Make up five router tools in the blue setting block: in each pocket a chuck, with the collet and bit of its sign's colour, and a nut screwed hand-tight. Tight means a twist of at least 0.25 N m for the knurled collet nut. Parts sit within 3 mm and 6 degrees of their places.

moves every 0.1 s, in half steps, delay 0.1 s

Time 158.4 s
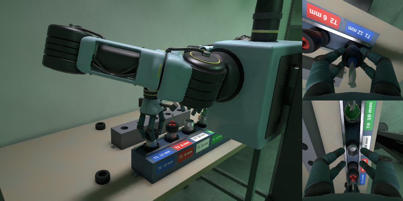C518 R542576465500600500565500424036t519474631i519526631m481526631r481474631e606517507 L502587430500600500454500411031t519523630i519477631m481477631r481523631e457511371

R535440536500514500500 L503498497500486500500t500503500i500496500m500496500r500503500
R559436561500514500500 L501498498500464500500t500506500i500493500m500493500r500507500e503496505
R581446582500514500500 L503498500500426500500t499508500i500493500m500493500r500508500
R597464593500514500500 L503498500500388500500t499505501m500494500
R608480596500516500500 L503500500500364500500i500497500m500497500e502496504
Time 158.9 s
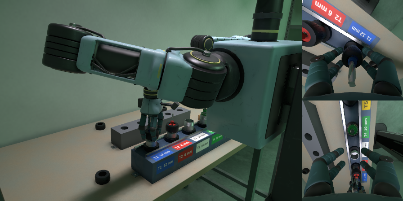C518 R553566477499600500558500419038t519473631i519527631m481527631r481473631e624515506 L502587430500600500484500401046t519531630i519469631m481469631r481531631e457510371

R613492593501516498500 L501500498500354500500i500499500m500499500r500501500
R617500591501516498500 L500500497500352500500
R621506586501516498500 L500498497500350500500e502494501
R625510582501516498500 L500498497500350500500
R628514577501514498500 L501498498500348500500
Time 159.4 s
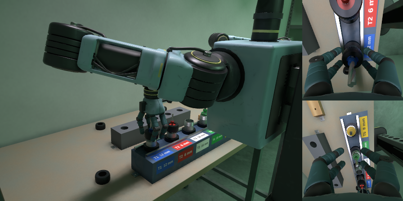C518 R572565493499600499550500413038t519473631i519527631m481527631r481473631e646519499 L502587430500600500566500425047t518532631i519468631m481468631r481532631e457510371

R631518571503514497500 L501500498500348500500
R633526565503514497500 L501500498500348500500e502496504
R632532559503516497500 L500500497500350500500
R632542554501516498500e568524401 L500500497500350500500
R631550548500516497500e556524406 L500500497500350500500
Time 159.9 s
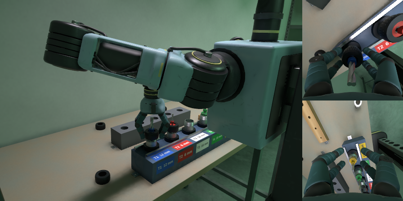C518 R597570507499600500541500409038t519473631i519527631m481527631r481473631e667524481 L502587430500600500599500516047t518532631i519468631m481468631r481532631e457509372

R629564541500516497500 L500500497500350500500
R620578534501514498500 L500498497500350500500
R608594526501514498500 L500500497500350500500e502494501
R592606521503514497500 L500500497499348502500
R572610513503516497500 L500500497499348502500
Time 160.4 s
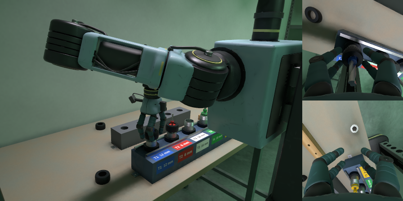C518 R620583514499600499532500405038t519473631i519527631m481527631r481473631e676527464 L502587430500600500540500592047t518532631i519468631m481468631r481532631e457509372

R551606508503516497500 L498498499499348502500
R532590503501516498500 L498498499500350500500e503492503
R517566498501514498500 L500500497500350500500
R507542498501512498500 L500500497500350500500
L503500497500350500500
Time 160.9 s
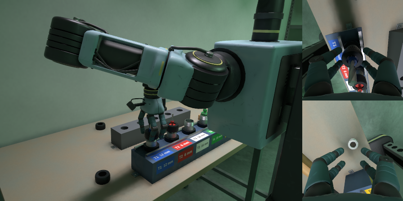C518 R628602516500600500521500402038t519473631i519527631m481527631r481473631e677527461 L502587430500600500436500577047t518532631i519468631m481468631r481532631e458508372

L501500498500350500500
L500500497500350500500e503494503
L500500497500348500500t500489500i500511500m500511500r500490500
L500498497500348500500t500492498i500511498m500511498r500489498
L500498497500370500500t500497500i500503500m500503500r500498500
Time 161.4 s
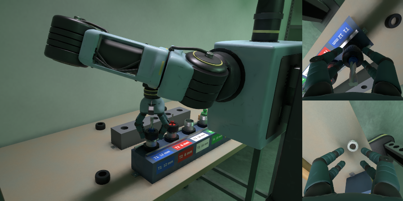C518 R628603516500600500520500402038t519473631i519527631m481527631r481473631e677527462 L502587430500600500400500497039t518527631i519472631m481472631r481528631e458507372

L500498497500414500500t501500500i500504500m500504500r500496500
Lt500487497i500517496m500518496r500483496
L501500498500482500500t500473490i500536484m500536484r500464484
L500500497500514500500t500470486i500542476m500542476r500458476
L500500497500560500500t500477491i500534483m500533483r500465483e500498503
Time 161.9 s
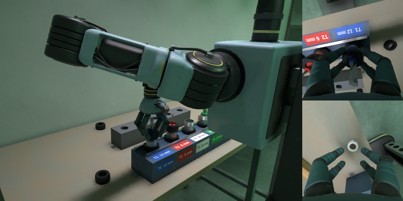C518 R628603516500600500520500402038t519473631i519527631m481527631r481473631e677527461 L502587430500600500412500452028t519522630i519478630m481479630r481523630e458507372

R500500497 L500500497500604500500r500466483
L500500497500634500500t499479492
L500500497500648500500t498476490i500538479m500536480r500462480
L500500497500652500500t498473487i500541474m500540475r500459475e498502499
L500500497500654500500t499470485i500545470m500543471r500455471
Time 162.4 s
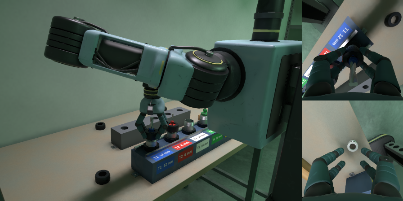C518 R628604516500600500520500402038t519473631i519527631m481527631r481473631e677526462 L502587430500600500402500520028t520522630i519478630m481479630r481522630e458508372

L501498498500654500500t499470485
L501498498500654500500i500544470e500500503
L500498497502654501500i500544471
L500498497502654501500
L500498497502654501500
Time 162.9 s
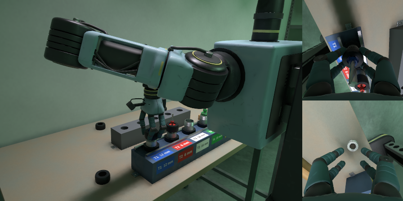C518 R628603516500600500520500402038t519473631i519527631m481527631r481473631e677527462 L502587430500600500467500594027t520521629i519478630m481479630r481522630e457508372

L501498498500652500500e498500499
L501498498500652500500
L501498498500652500500
L501498498500654500500
L501498498501654498500e500502497
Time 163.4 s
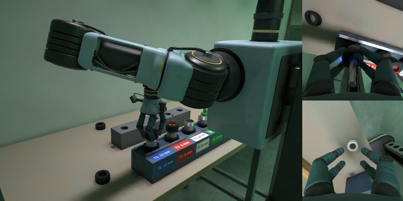C518 R628603516500600500520500402038t519473631i519527631m481527631r481473631e677527462 L502587430500600500563501578027t520521629i519478630m481479630r481522630e457509372

L501498498501654498500
L501498498501654498500
L501498498500654500500e500500500
L501498498500654500500
L501498498500654500500
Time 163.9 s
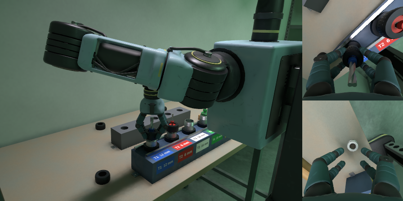C518 R628603516500600500520500402038t519473631i519527631m481527631r481473631e677527462 L502587430500600500599500487027t520521629i519478630m481479630r481522630e457510372

L501498498501654498500e500502497
L503498497501652498500
L503498497500652500500
L503498497500652500500
L503498497500654500500t498471486i501544470m501543471r501456470e500500500
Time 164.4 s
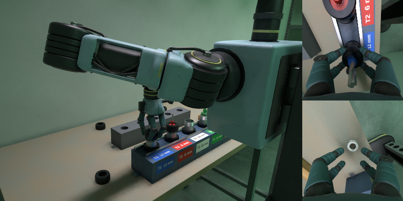C518 R628604516500600500520500402038t519473631i519527631m481527631r481473631e677527462 L502587430500600501541501409027t520521629i519478630m481479630r481522630e457510371

L503498497498654499500
L503498497498634499500
L503498497500590500500i501544470m501543471r501456471
L503498497500548500500
hold
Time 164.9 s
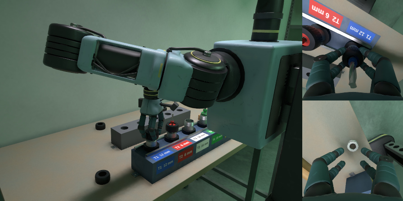C518 R628604516500600500520500402038t519473631i519527631m481527631r481473631e677527462 L502587430500600500457501410027t520522630i519478630m481479630r481522630e457511371

Li501544469m501543471r501456470
Li501544469m501543471r501456470
Li501544470m501543471r501456471
Li501544470m501543471r501456470
Li501544470m501543471r501456470
R500498497 Li501544470m501543471r501456470
Li501544470m501543471r501456470
Li501544470m501543471r501456470
Li501544470m501543471r501456470
Lt498471487i501544470m502543471r502456471
Li502544470m502543471r502456471
Li502544470m502543471r502456471
Lt499476490i501538478m501537479r501462478
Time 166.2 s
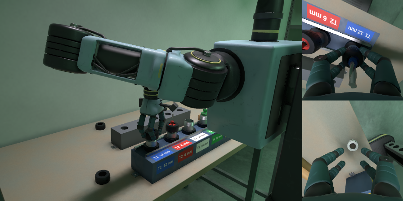C518 R628603516500600500520500402038t519473631i519527631m481527631r481473631e677527462 L502587430500600500452500412027t520522630i519478630m481479630r481522630e457511372

R503506497 L501498496500496500500t499491497i501516494m501516494r501484494
R504518495 L501498496500492500500t500501500i500499500m500499500r500501500
R504532495e498506506 L501498496500488500500t500503500i500497500m500497500r500503500
R503542497 L501498496500478500500t500504500i500496500m500496500r500504500
R501538498 L501500496500444500500t499508500i500492500m500492500r500507500
R500530497t500504500i500495500m500495500r500504500 L500500497500406500500t499508501i500491500m500491500r500508500e503496505
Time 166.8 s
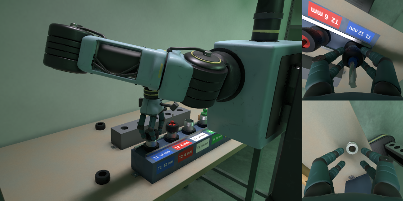C518 R628608516500600500520500402038t519473631i519527631m481527631r481473631e677527462 L502587430500600500459500409035t520526630i519474630m481474630r481527630e457511371

R500518497502502501500t500506500i500495499m500495499r500505499 L500500497500374500500t499505501
Rt500512497i500480494m500480494r500519494 L500500497500358500500i500497501m500497501r500503501
Rt500504500i500495500m500495500r500504500 L500500497500350500500r500500501e500496500
R500498497500502500500t500498501i500501501m500497501r500502501 L500500497500348500500
R498498499m500501503r500499503 L500500497500348500500i500501500m500501500r500499500
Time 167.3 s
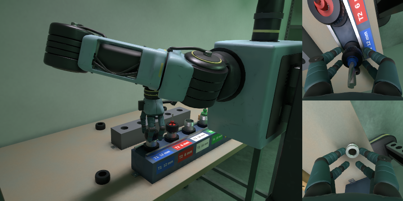C518 R628612516500600500519500402029t519477631i519522631m481516630r481483630e676527464 L502587430500600500549500413049t519532631i519467631m481467631r481532631e457510372

Rt500505499i500492498m500495499r500505500 L500498497500350500500e502494501
Rt500519493i500472488m500475488r500525489 L500498497500350500500
Rt500530485i500457474m500462474r500538475 L500498497500350500500
Rt500532482i500454468m500463470r500537471 L500500497502348501500
Rt500533483i500453467m500469475r500531475 L500500497502348501500e500496500
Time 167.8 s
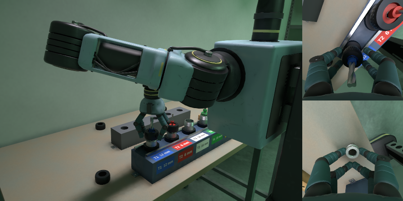C518 R628612516500600500518500402006t519488627i519510627m481502625r481496625e676527464 L502587430500600500600500495048t519532631i519468631m481468631r481532631e457510372

Rt499523488i500465474m500472478r500529477 L500500497502348501500
Rt498516492i500471480m500476483r500527481 L501498498500348500500
Rt497509497i500478488m500482490r500521488 L501498498500348500500e503494505
Rt497505498i500483491m500487493r500516491 L501500498500348500500
Rt497501500i500490495m500492497r500511495 L501500498500350500500
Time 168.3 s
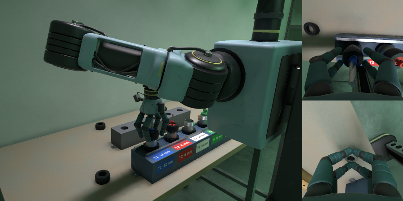C518 R628611516500600500518500402000t521494626i519507627m481502625r481494627e676527464 L502587429500600500565500576048t519532631i519468631m481468631r481532631e457509372

Rt498498502i500496499m500497500r500506498 L501500498500350500500e502494501
Rt498495503i500499500m500501501r500502499 L500500500500350500500
Rt498494503i500502501m500503502r500499500 L500498500500348500500
Rt498494503i500504502m500504503r500498501 L500498500500348500500
Rt498497502i500503502m500502502r500499501 L501498498500348500500e503496503
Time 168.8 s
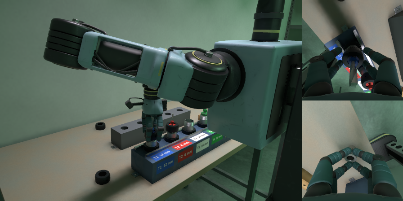C518 R628611516500600500518500402003t520489628i519508628m481507628r481492628e676527464 L502587430500600500461500592048t519532631i519468631m481468631r481532631e457509372

Rt498498502i500503502m500502502r500498502 L501500498500350500500
Rt498498501i500502501r500497502 L501500498500350500500
Ri500502501m500501501r500496503 L501500498500350500500e502494501
Rt499498501 L501498498500348500500t500495500i500505500m500505500r500495500
Rm500501500 L501498498500348500500
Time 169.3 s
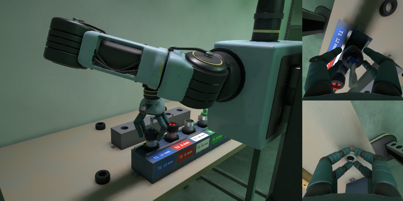C518 R628611516500600500518500402008t520487629i519512630m481509630r481493628e676527464 L502587429500600500401500516047t519531631i519468631m481469631r481531631e458508372

Rt499498501i500503500m500505500r500493502 L503498500500354500500t500487497i500520495m500520495r500480495
L503500500500390500500t500495500i500505500m500505500r500495500e503494505
Rt499498501 L501500498500434500500t500496500i500501500m500499500r500499500
L501500498500470500500t500493499i500512497m500513497r500487497
L501500498t500480493i500532486m500533486r500467486
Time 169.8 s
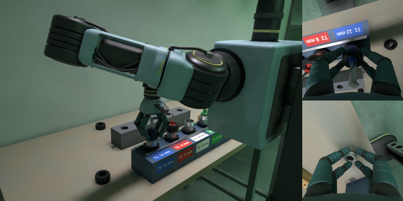C518 R628611516500600500518500402012t520486630i519514630m481514630r481491628e676527464 L502587429500600500413500451032t519524631i519476631m481475631r481525631e458507373

Ri500500501 Lt500470485i500546472m500547471r500454471
Rm500501501 Lt500469484i500545471m500546470r500454470
hold
R503504497 Lt499471485
R503502497
R503498497
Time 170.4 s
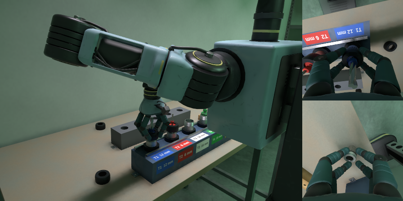C518 R628611516500600500518500402013t520486630i519515631m481515631r481490628e676527464 L502587430500600500414500449027t520521629i519478630m481477630r481523630e458507373

R503496497
hold
R503496497
hold
hold
